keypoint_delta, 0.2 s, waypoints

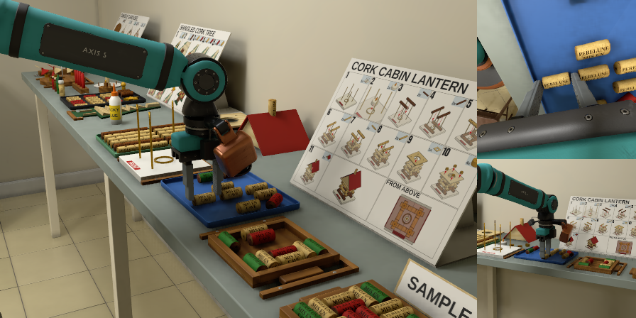R -69 400 1026, 0 100 0, 88 0 47, 48. Camera 431, 0 31 95, 100 0 0

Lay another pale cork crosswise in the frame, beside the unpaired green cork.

R500500500508499504493499497
